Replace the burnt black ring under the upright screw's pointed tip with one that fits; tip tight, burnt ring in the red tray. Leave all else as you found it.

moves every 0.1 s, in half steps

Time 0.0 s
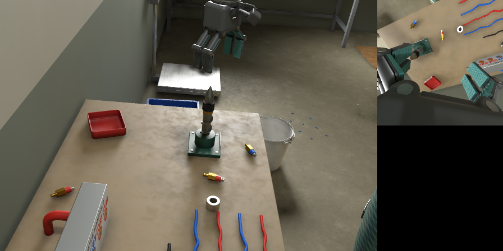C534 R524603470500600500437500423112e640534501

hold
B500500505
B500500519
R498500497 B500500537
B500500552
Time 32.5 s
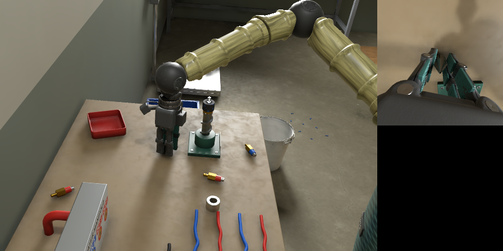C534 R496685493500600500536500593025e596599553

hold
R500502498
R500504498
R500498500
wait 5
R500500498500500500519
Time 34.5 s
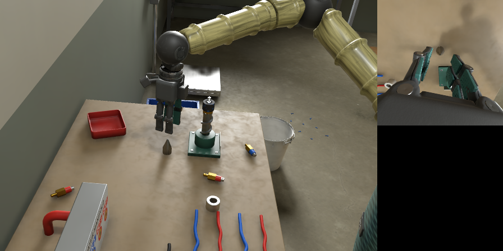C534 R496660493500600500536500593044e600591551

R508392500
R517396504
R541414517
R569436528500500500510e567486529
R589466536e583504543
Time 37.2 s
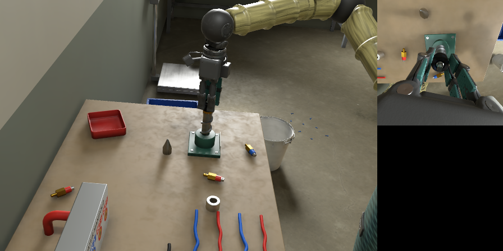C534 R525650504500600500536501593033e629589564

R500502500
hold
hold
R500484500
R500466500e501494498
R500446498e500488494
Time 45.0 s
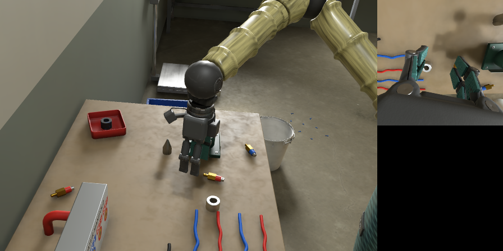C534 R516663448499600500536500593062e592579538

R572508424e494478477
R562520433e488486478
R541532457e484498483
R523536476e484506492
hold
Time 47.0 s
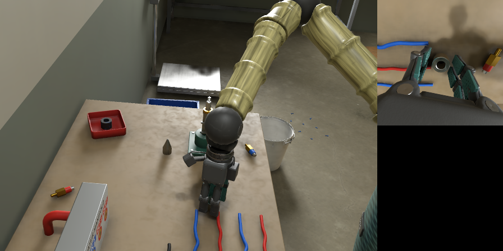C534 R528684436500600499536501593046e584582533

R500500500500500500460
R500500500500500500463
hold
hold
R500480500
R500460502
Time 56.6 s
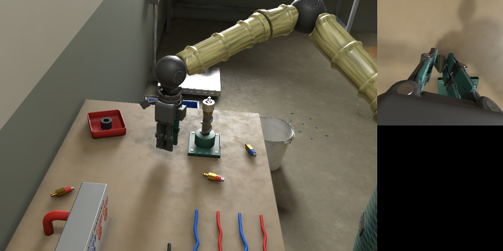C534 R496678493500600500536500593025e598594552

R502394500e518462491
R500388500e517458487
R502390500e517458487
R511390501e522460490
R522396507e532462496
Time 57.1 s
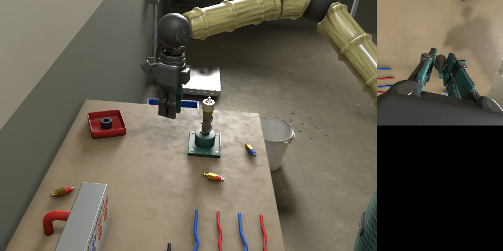C534 R497648493500600500536500593025e603584549

R550414520e555472513
R575438529
R592468537
R598490539
R582510531
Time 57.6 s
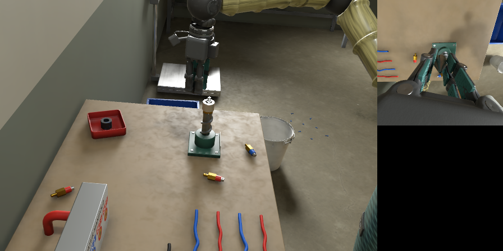C534 R517634501499600500536501593025e623580557

R557520523e549524531
R528522512
R509520504
R502512500
R501508498
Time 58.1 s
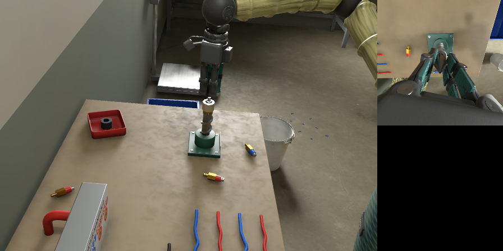C534 R524639504500600500536500593025e630584562

hold
hold
hold
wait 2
R500500498
R500504498
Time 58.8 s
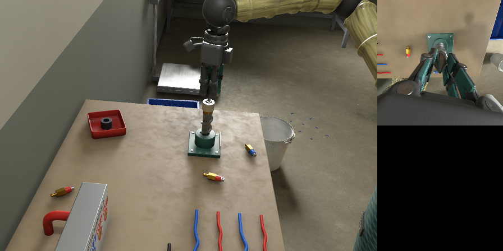C534 R525640504500600500536500593025e630584562

R500508498
R500510500
R500508500
R500496498
hold
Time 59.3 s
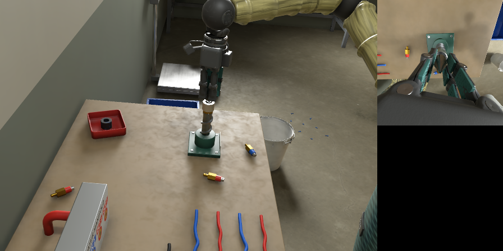C534 R525641504500600500536500593025e630584562

hold
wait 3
R500500500
hold
R500502500
hold
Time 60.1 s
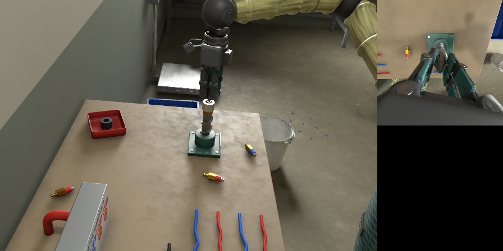C534 R525641504500600500536500593025e630584562

R500504500
hold
hold
hold
R500502500
R500506500
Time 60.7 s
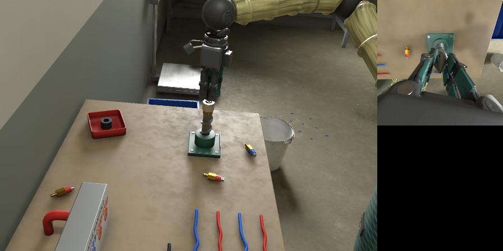C534 R525642504500600500536500593025e630585562

R500510500
R500510500
R500498500
hold
hold
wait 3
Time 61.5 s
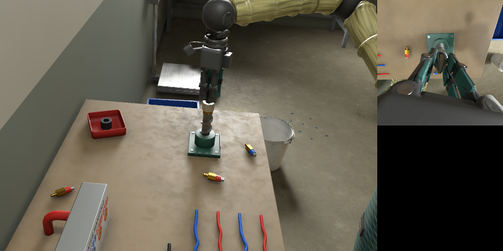C534 R525643504500600499536500593025e630585562

R500498500500524500500
R500498500500550500500
R500500500500574500500e506480490
R500500500500592500500
R500500500500600500500e506470484
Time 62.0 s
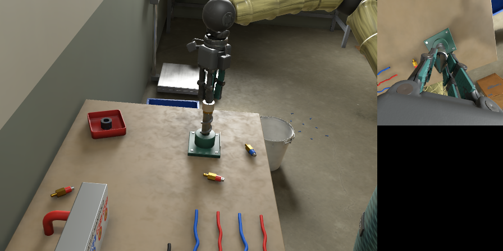C534 R525643504500600500578500563025e631580560

R500500498500602500500
R500500498500602500500e507466480
R500500498500602500500
R500500498500602500500e507466478
R500500498500604500500
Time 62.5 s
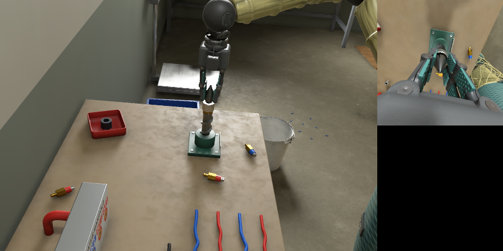C534 R525643504500600500596501473025e633571554

R500500498500602500500e506462474
R500500498500602500500
R501500498498602500500
R501500498500602500500e506458466
R501500498500602500500
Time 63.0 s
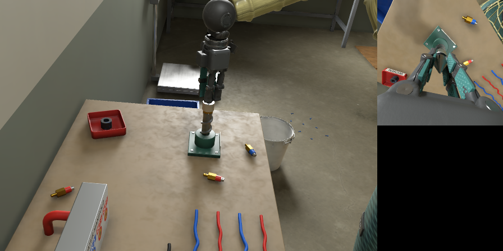C534 R525643504500600501532501405025e635559545

R501500498500602498500
R501502496500602498500e499454453
R501502496500602500500
R501502496498602500500e498452443
R501502496500600498500
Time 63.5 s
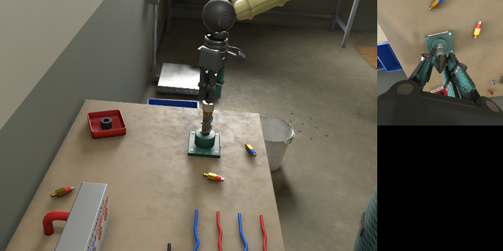C534 R525643504500600501441500419025e635546532

R501502496500602498500e494454434
R501502496500602498500
R501502496500602498500e489454424
R501502496500602500500
R500502494500602500500e485458415
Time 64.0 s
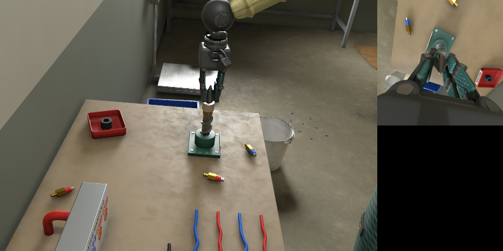C534 R525643504500600500400500502025e633534512

R500502494500594500500
R500502494500558500500
R500502494500522498500
hold
hold
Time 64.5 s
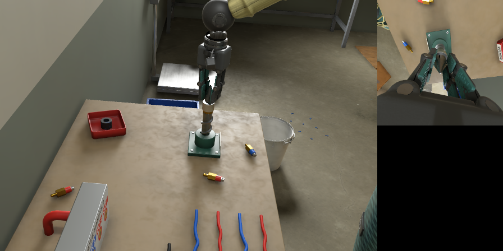C534 R525643504500600500411500546025e631529500

R500498498500500500500
hold
hold
hold
R499500496500496500513
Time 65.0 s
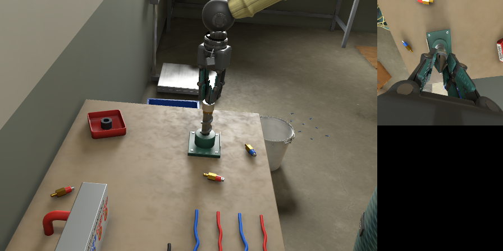C534 R525643504500600500412500547025e631528500

R500502494500490500500
R501502496500480500500
R500502500500464500500
R500500500500436498500e509526562
R500500500500410498500
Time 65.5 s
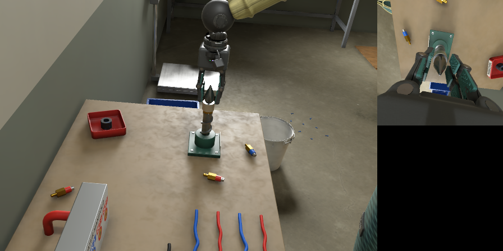C534 R525643504501600500400501510038e632531507

R500502502500400500500e513546587
R500500500500398500500
R500500500500398500500e508550581
R500500500500396500500
R500500500500398500500e505552569
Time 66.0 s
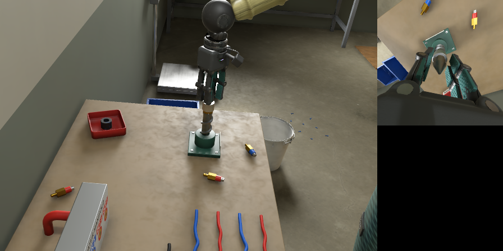C534 R525643504500600501436501423038e635544529

R500500498500398500500
R500500498500398500500e500552558
R500500500500396500500
R500500500500396500500e498550550
R500500500500398500500
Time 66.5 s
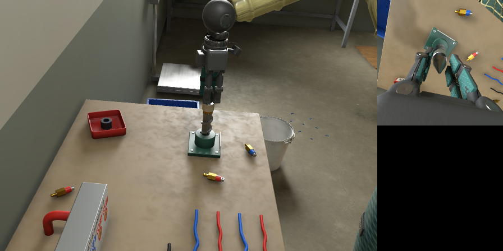C534 R525643504500600501527501404038e635558544

R500500500500398500500e496548540
R500500500500398500500
R500500500500396500500e494544532
R500500498500396500500
R500500498500398500500e493542529
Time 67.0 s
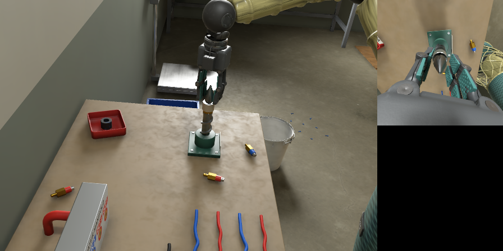C534 R525643504500600500595500468038e634570553

R500500498500398500500
R500502500500396500500
R500500500500396500500e493536522
R500498500500398502500
R500500500500398502500e492534518
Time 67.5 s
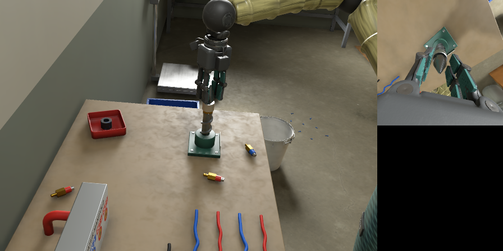C534 R525643505499600500580501560038e632579560

R500502498500398500500
R500500498500404500500e491530513
R500500500500440500500
R500500500500478500500
hold
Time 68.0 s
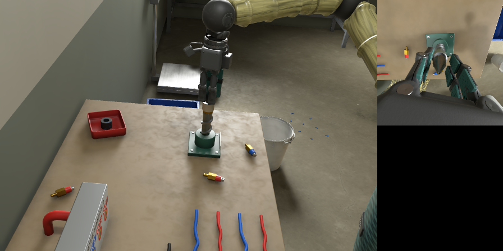C534 R525643505500600499536501593038e630585562

R500498498500500500462
hold
hold
R500500500
R500500500502508500500
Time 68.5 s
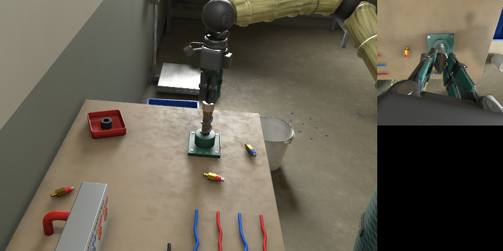C534 R525643504500600499536501593025e630585562

R500500500502546500500
R500500500500584500500e506478490
R500500500500602500500
R500500498500606500500e506468484
R500500498500608500500
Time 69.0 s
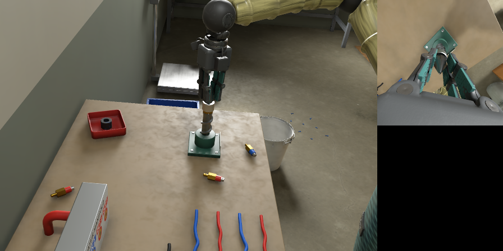C534 R525643504499600500593501537025e632579559

R500500498500608500500e507466480
R500500498500606500500
R500500498500608500500
R500500498500608500500e506460474
R500500498500606500500
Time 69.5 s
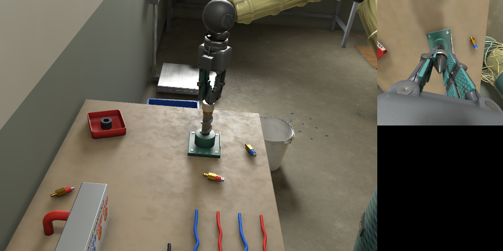C534 R525643504500600501581501441025e634569553

R500500498498606500500e505460470
R499500496500608500500
R499500496500606500500e502456460
R499500496500606500500
R499500496498606500500e501452454
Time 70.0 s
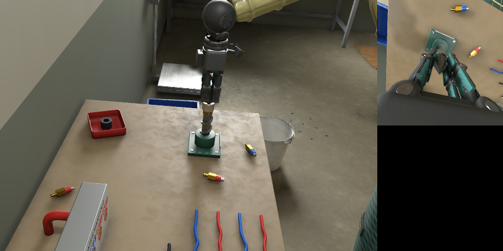C534 R525643504500600501494501400025e635556542

R499500496498606500500
R499500496500606498500e499450445
R499500496500608498500
R499500496500608500500e496450433
R499500496500606500500
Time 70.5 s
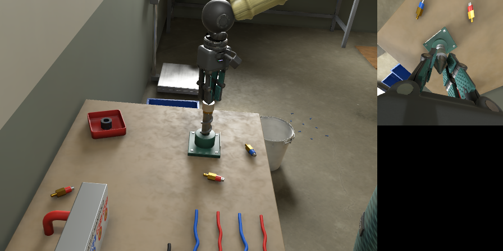C534 R525644504501600500413501451025e634543527

R499500496500606500500e493452423
R499500496500606500500
R501502496500606500500e487454413
R501502496500600500500
R501500496500562500500
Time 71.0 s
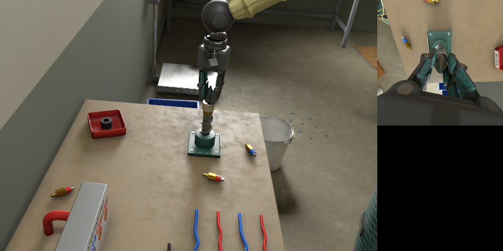C534 R525644504500600500409500542025e631530504

R501500496500522500500
hold
hold
R501500496500496500513
R501500496500492500500
